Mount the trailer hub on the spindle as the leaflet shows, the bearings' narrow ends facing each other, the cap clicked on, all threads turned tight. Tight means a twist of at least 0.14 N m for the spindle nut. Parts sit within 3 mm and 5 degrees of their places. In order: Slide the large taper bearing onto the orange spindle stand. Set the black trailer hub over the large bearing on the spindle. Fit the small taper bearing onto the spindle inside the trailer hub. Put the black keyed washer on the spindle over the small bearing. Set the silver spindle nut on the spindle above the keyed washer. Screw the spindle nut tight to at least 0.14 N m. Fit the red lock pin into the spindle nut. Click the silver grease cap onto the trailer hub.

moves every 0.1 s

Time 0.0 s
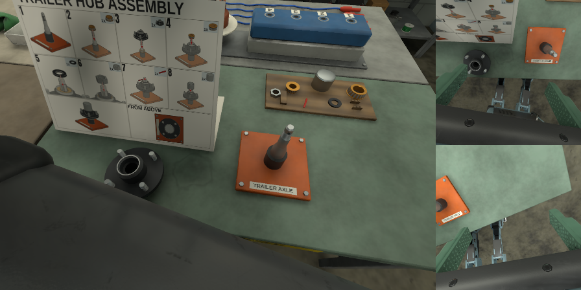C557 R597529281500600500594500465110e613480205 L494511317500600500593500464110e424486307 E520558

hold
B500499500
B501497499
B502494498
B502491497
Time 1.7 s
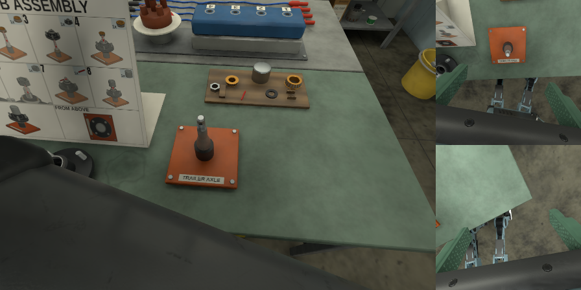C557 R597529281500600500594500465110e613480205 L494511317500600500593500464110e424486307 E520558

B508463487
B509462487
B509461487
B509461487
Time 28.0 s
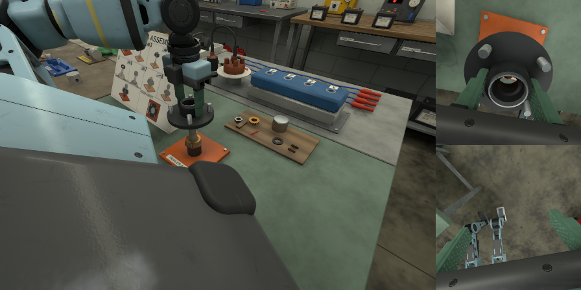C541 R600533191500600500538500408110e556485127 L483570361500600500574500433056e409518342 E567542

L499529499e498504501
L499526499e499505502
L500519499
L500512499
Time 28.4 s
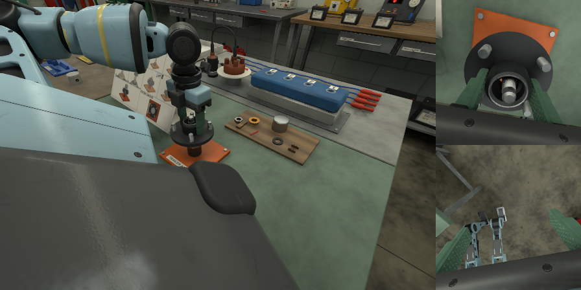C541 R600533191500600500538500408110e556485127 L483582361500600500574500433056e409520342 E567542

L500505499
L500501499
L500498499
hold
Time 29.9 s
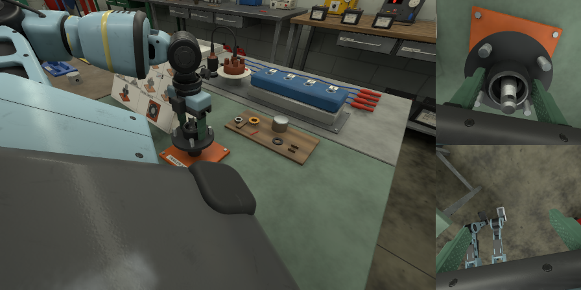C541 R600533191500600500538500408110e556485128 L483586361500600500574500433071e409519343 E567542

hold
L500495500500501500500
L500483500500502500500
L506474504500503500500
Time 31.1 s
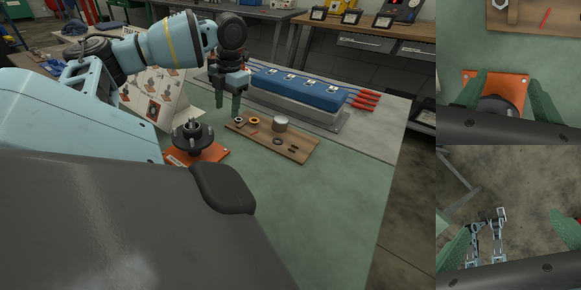C541 R600533191500600500538500408110e556485127 L510581381500600499563500423058e437541362 E567542

L539515529501505500500e549536511
L539515529501504500500
L538515529501505500500
L533517525501505500500
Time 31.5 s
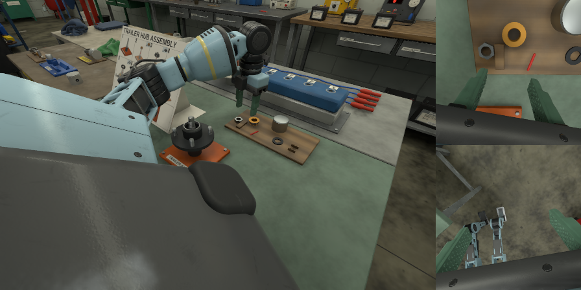C541 R600533191500600500538500408110e556485127 L525587392500600499559499419058e459554365 E567542

L525517519
L515516512502502500500
L507513506
L502508503501501500500
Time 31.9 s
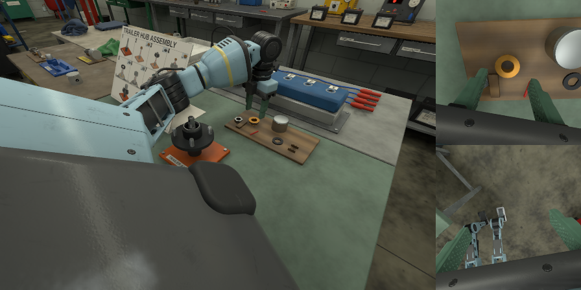C541 R600533191500600500538500408110e556485127 L535594399500600500555500416058e468558365 E567542

hold
hold
L500500500
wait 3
L501501501
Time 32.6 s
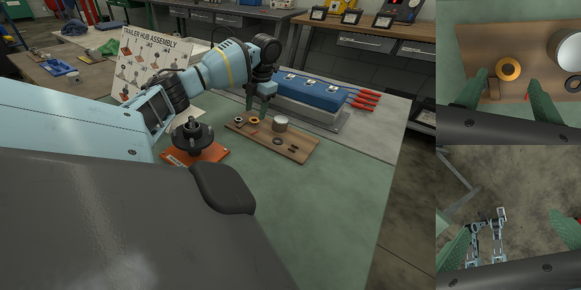C541 R600533191500600500538500408110e556485127 L535595400500600500554500416058e468558365 E567542

hold
L500500500
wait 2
L500509501
L501517501
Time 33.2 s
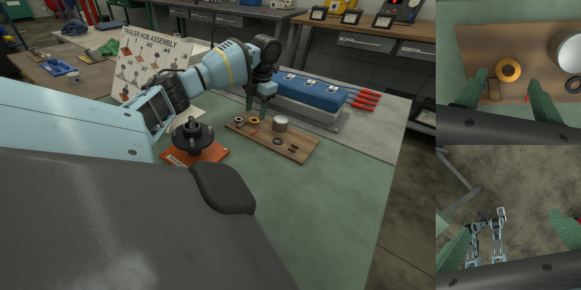C541 R600533191500600500538500408110e556485128 L535597400500600500554500416058e468559365 E567542

L501516501
L500510501
L500506500
L501504500
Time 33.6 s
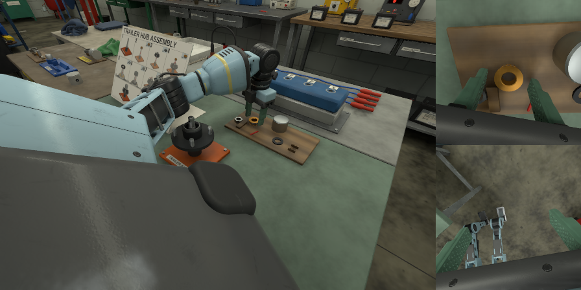C541 R600533191500600500538500408110e556485127 L535602400500600500554500416058e468560364 E567542

hold
L500501500
L499500500500500500460
L499500500500500500460
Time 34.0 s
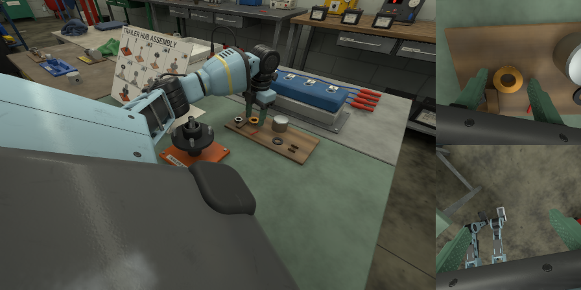C541 R600533191500600500538500408110e556485127 L535603400500600500554500416049e468561364 E567542

L500500500500500500460
L500500500500500500490
L500500500500500500490
L500500500500500500490
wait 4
L497489498
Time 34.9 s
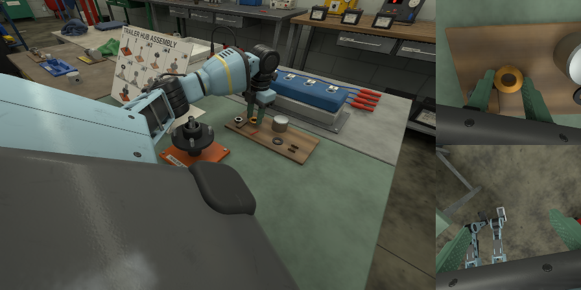C541 R600533191500600500538500408110e556485127 L535602400500600500554500416039e468561364 E567542

L492476494
L483468487
L474466480
L468467476
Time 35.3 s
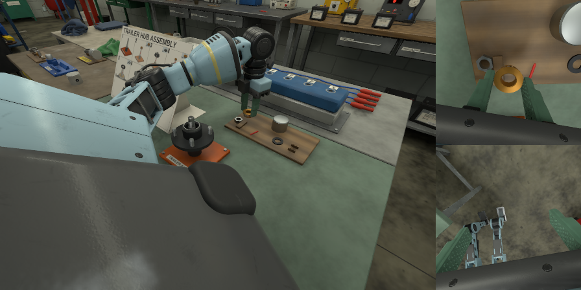C541 R600533191500600500538500408110e556485127 L528590395500600501554501416039e460556365 E567542

L466470474
L465473473499500500500
L464474472
L463475471
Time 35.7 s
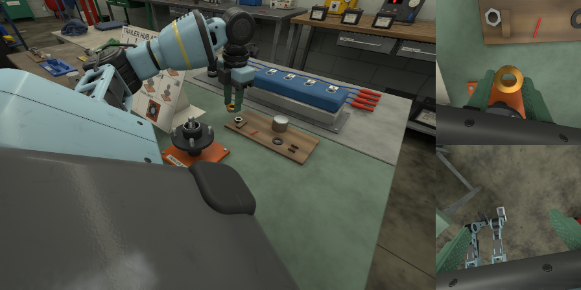C541 R600533191500600500538500408110e556485127 L513578383500600501554501416039e441544364 E567542

L463476471e456460483
L463476471e458464479
L464477472
L469482476
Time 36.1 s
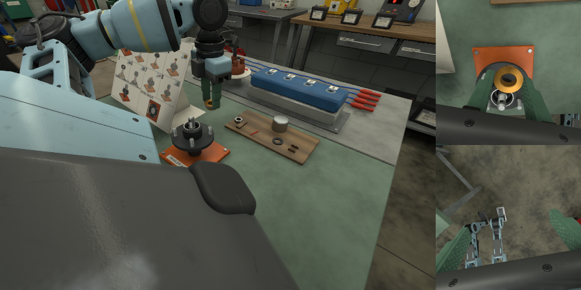C541 R600533191500600500538500408110e556485128 L495567370500600501554501416039e423528355 E567542

L476488481499500500500
L484493487
L490498493
L495500497
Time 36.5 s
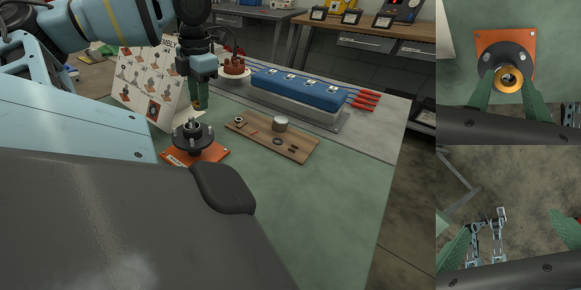C541 R600533191500600500538500408110e556485128 L489565365500600500554500416039e415523348 E567542

hold
hold
L493502496
L487503491
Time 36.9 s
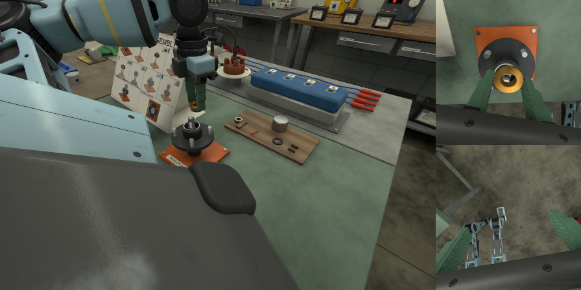C541 R600533191500600500538500408110e556485127 L487565364500600500554500416039e413522347 E567542

L487503491
L491503493
L496507497
L499512499
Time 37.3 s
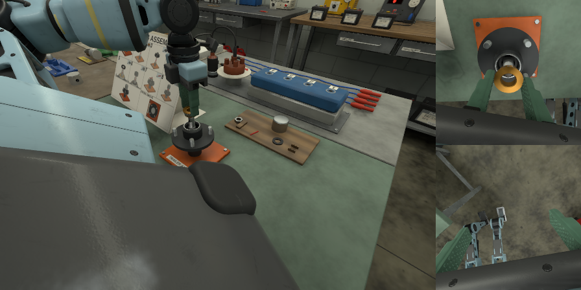C541 R600533191500600500538500408110e556485127 L483568361500600500554500416039e409520343 E567542

L500517500
L499520500
L499520500e500504501
L500518500
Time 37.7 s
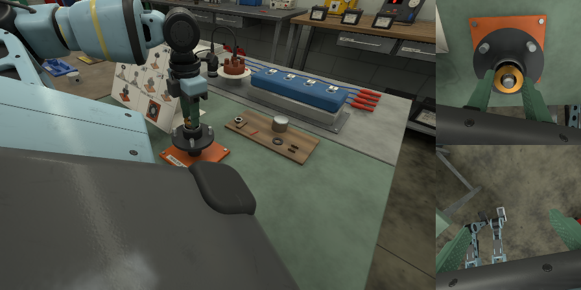C541 R600533191500600500538500408110e556485128 L483576361500600500554500416039e408521343 E567542

L501514501
L500509500
hold
hold
hold
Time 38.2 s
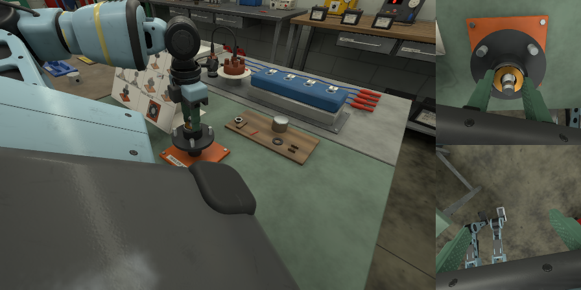C541 R600533191500600500538500408110e556485128 L483579362500600500554500416039e408521343 E567542

L500503500500500500513
hold
hold
L500501500
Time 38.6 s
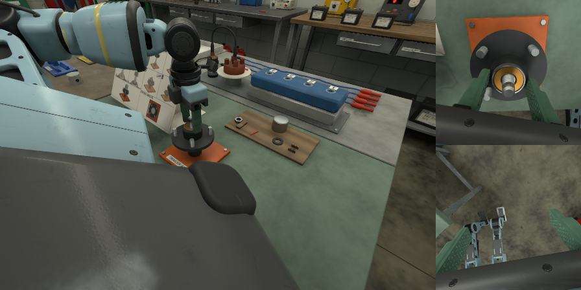C541 R600533191500600500538500408110e556485127 L483580361500600500554500416052e408521343 E567542

L502494500500501500500
L505483501500503500500
L516479503500504500500
L532484506500505500500
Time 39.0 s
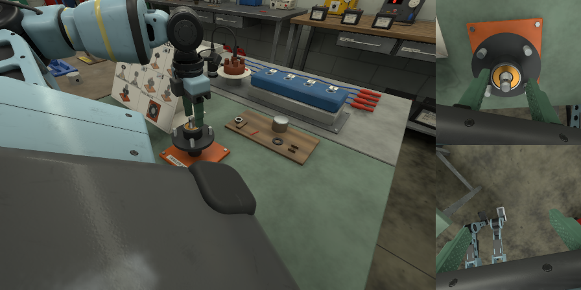C541 R600533191500600500538500408110e556485128 L487574362501600500551500414052e411522346 E567542

L544495508500507501500
L548505509500507500500
L548512509500507500495
L547515508500507500500
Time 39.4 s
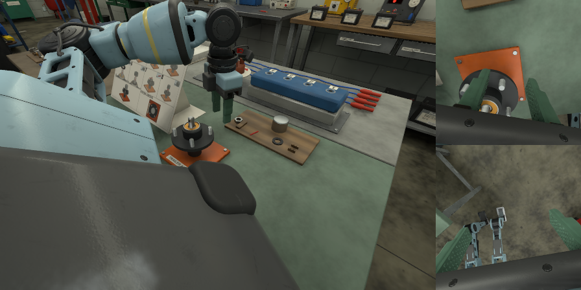C541 R600533191500600500539500408110e556485127 L506575365500600500542500409047e431535360 E567542

L546518508500507500500
L545519508500507500500e548537511
L545519508501507500500e547530506
L545520508501507500500e546523503
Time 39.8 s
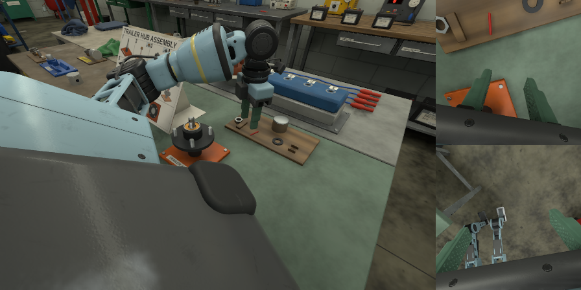C541 R600533191500600500539500408110e556485127 L524582368500600499533499406047e453552365 E567542

L545521508501507499500e543517500
L544522508501507499500e541512498
L539521508501507499500e536510496
L530520506500506500500e528508496
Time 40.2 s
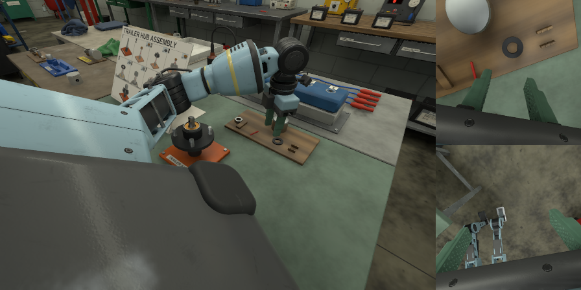C541 R600533191500600500538500408110e556485127 L543591372500600500523500403047e472559364 E567542

L519516504500504500500
L510512503501502499500
L504507502
L501504501
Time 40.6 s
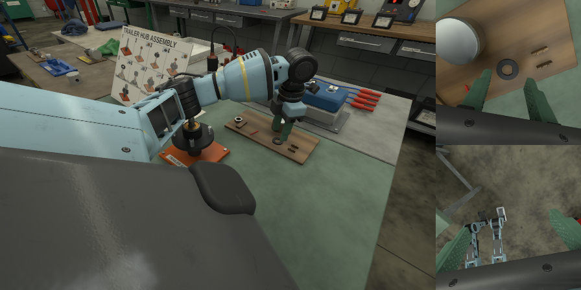C541 R600533191500600500538500408110e556485127 L551598373500600500518500402047e476560363 E567542

hold
hold
hold
L500509500
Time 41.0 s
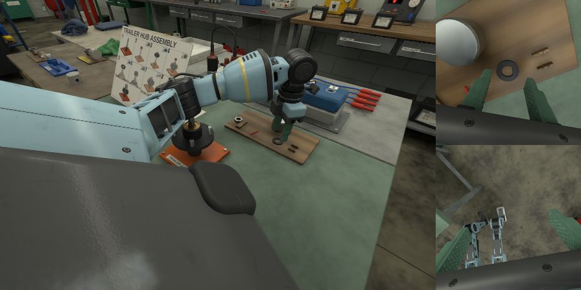C541 R600533191500600500538500408110e556485128 L551598373500600500518500402047e476560363 E567542

L500518501
L500517501
L500510501
L499509499
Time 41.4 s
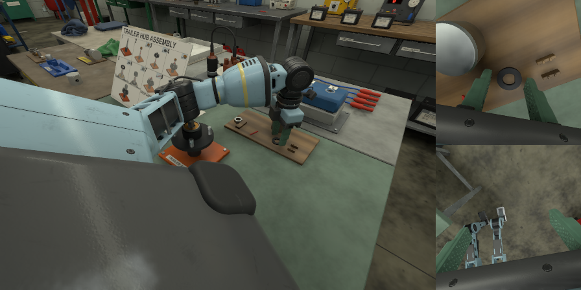C541 R600533191500600500539500408110e556485128 L551603374501600501518500402047e475562363 E567542

L498509498
L499500500500500500500
L499500500
hold
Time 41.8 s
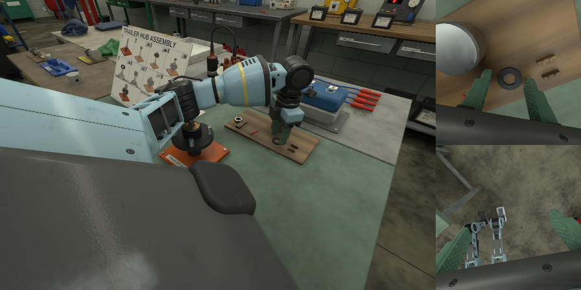C541 R600533191500600500538500408110e556485128 L551603374501600501519501402047e475562363 E567542

hold
hold
L500500500500500500500
Le499493502
hold
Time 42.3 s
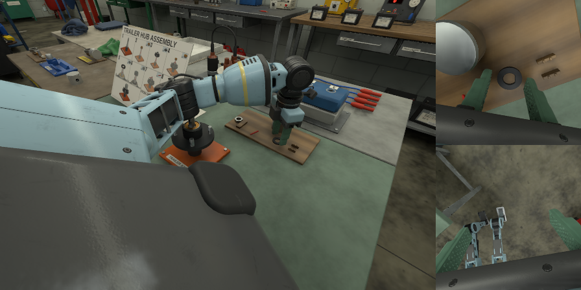C541 R600533191500600500538500408110e556485127 L552602374501600501519501402047e475561363 E567542

L499499501e497491502
hold
hold
hold
hold
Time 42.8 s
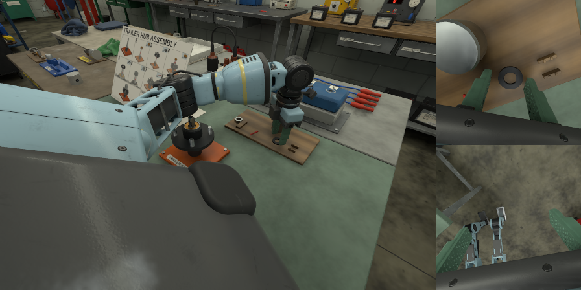C541 R600533191500600500538500408110e556485127 L551602374501600501519501402047e475559364 E567542

L500500500499500501510
L500499500
L500494500
L500489499
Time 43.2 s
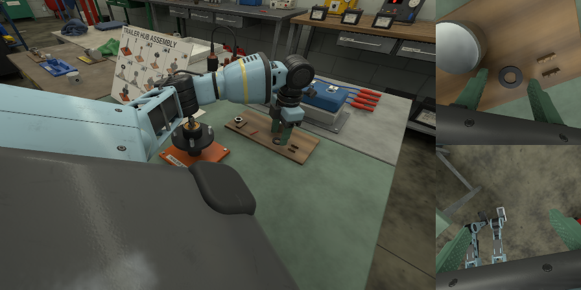C541 R600533191500600500538500408110e556485127 L551601374501600500519500402057e475558364 E567542

L500488499
L500491500
L500495500
L500499500500500501500
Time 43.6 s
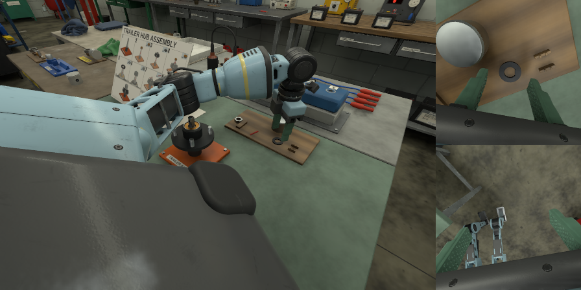C541 R600533191500600500538500408110e556485127 L551597374501600500519500402057e476557364 E567542

hold
hold
L499509499500500500490
L499517497
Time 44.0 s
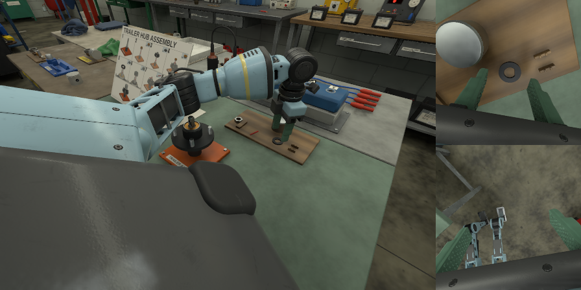C541 R600533191500600500538500408110e556485127 L551598374500600500519500402057e476558364 E567542

L499517498
L500511500
L500507500
L500505500
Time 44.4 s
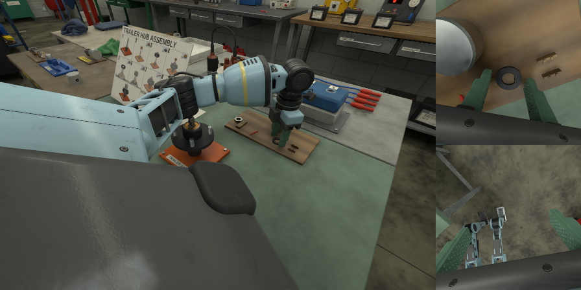C541 R600533191500600500538500408110e556485127 L551604373500600500519500402047e475560364 E567542

L500504500
hold
hold
L500502500500500500460
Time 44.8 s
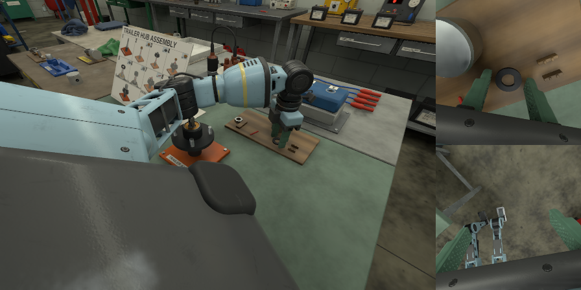C541 R600533191500600500538500408110e556485128 L551605374500600500519500402047e475560364 E567542

L500502500500500500460
L500502500500500500460
L500502500500500500490
L500502501500500500490
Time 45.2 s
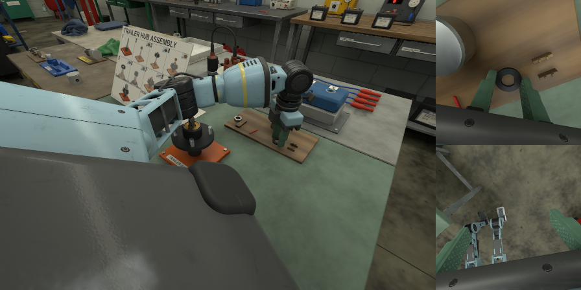C541 R600533191500600500538500408110e556485128 L551605373500600500519500402034e475560364 E567542

L500502501500500501490
hold
L500502500500500500500
hold
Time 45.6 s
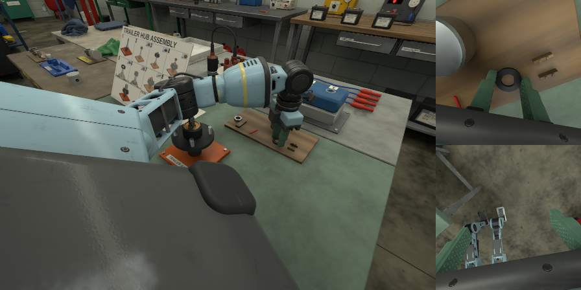C541 R600533191500600500538500408110e556485128 L551605374500600500519500402034e475560364 E567542

hold
hold
L495489499500498500500
L488477498500496500500
L476468497500494500500
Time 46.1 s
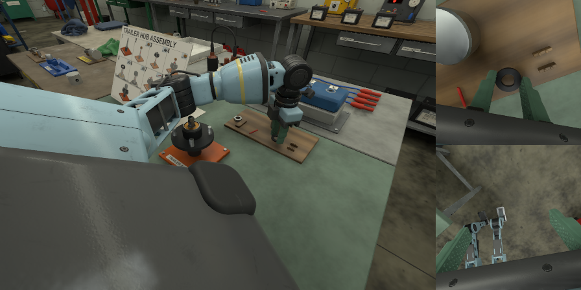C541 R600533191500600500538500408110e556485127 L550602373501600500521500402034e473558364 E567542

L464466495500493501500
L457467494500492500500
L455470493499492500500
L453473493499492501500
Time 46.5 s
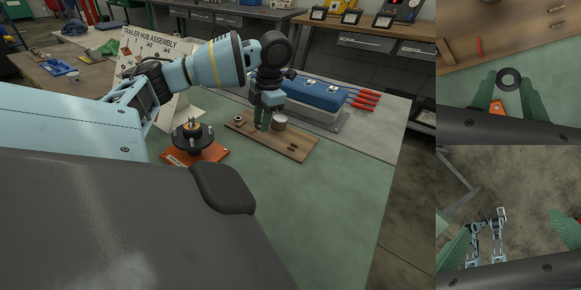C541 R600533191500600500538500408110e556485127 L534588371501600501531500405034e456551366 E567542

L452476492499492501500
L451476492499492500500
L451476493500492500500
L452477493500492500500e452474482
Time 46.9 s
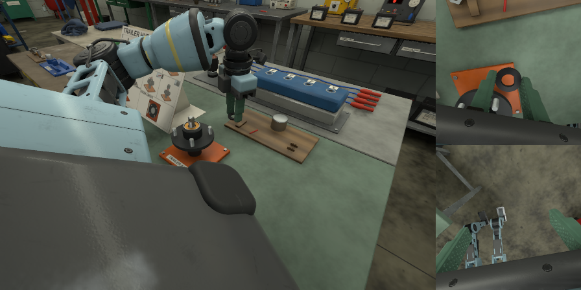C541 R600533191500600500538500408110e556485127 L510576368500600501544500410034e435540362 E567542

L453479493499492500500e456479479
L458482493499493500500e461483478
L465487494499495501500
L476493496500497501500
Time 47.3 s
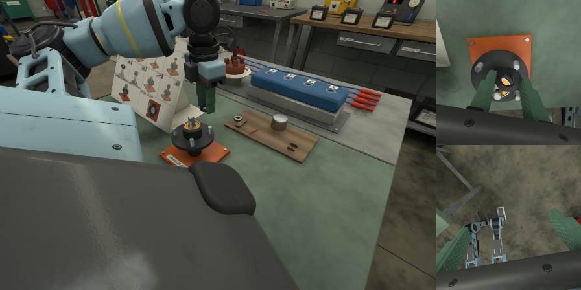C541 R600533191500600500538500408110e556485127 L492568365500600500553500415034e418531353 E567542

L486498498500498500500
L494500500
hold
hold
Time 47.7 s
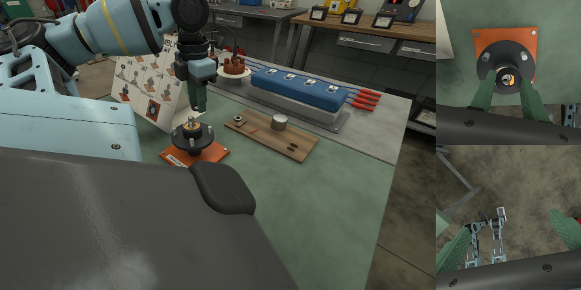C541 R600533191500600500538500408110e556485127 L488567365500600500554500416034e414530350 E567542

hold
L494502495500499500500
L488504491
L488503492
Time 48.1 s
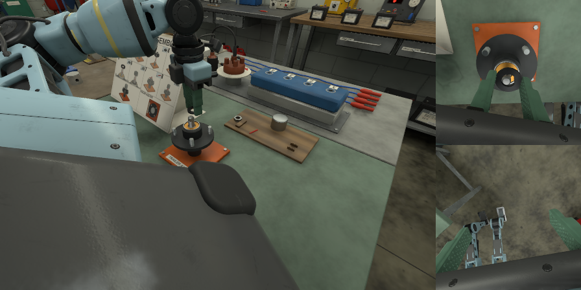C541 R600533191500600500538500408110e556485127 L485568362500600500555500416034e411529348 E567542

L491503494
L495507497
L498512499
L500515500
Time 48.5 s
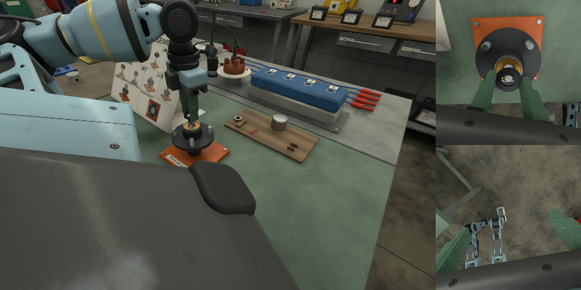C541 R600533191500600500538500408110e556485127 L483571361500600500555500416034e408528345 E567542

L500516500
L500514500
L500511500
L500508500
